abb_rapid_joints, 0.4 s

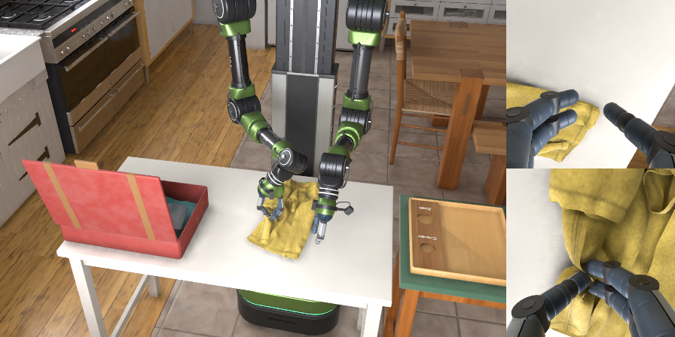R joints -42 3 88 -36 -108 -68, 393 -21 42, 0 1 -100, -24 97 1, 0, tips 0 -8 146, 12 4 147, -12 3 146. L joints -6 -1 101 -2 -60 -164, 525 161 97, 0 -14 -99, 99 12 -2, 26, tips 0 22 145, 12 -21 147, -12 -21 147. Torso joints 713. Base. Camera 1833 291 1232, -80 -21 -56, -24 97 -1
T_ROB_R: MoveAbsJ [-42.1,2.6,87.8,-36.3,-107.7,-67.9], vmax, fine, tool0;
T_ROB_R: g_MoveTo 0.0;
T_ROB_R: Set_thumb [0.0,-7.8,145.7];
T_ROB_R: Set_index [11.5,3.7,147.4];
T_ROB_R: Set_middle [-11.5,3.5,146.4];
T_ROB_L: MoveAbsJ [-5.8,-0.9,100.7,-2.4,-60.2,-163.7], vmax, fine, tool0;
T_ROB_L: g_MoveTo 25.9;
T_ROB_L: Set_thumb [0.0,22.1,145.4];
T_ROB_L: Set_index [11.5,-20.9,146.8];
T_ROB_L: Set_middle [-11.5,-21.0,146.6];
Set_torso [712.6];
Set_base [0.0,0.0,0.0];

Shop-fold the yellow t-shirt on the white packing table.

T_ROB_R: MoveAbsJ [-39.1,-0.6,93.9,-35.6,-106.1,-72.5], vmax, fine, tool0;
T_ROB_R: g_MoveTo 0.2;
T_ROB_R: Set_thumb [0.0,24.3,124.8];
T_ROB_R: Set_index [11.5,-22.9,131.8];
T_ROB_R: Set_middle [-11.5,-19.6,132.4];
T_ROB_L: g_MoveTo 26.1;
T_ROB_L: Set_thumb [0.0,22.5,145.4];
T_ROB_L: Set_index [11.5,-20.8,146.8];
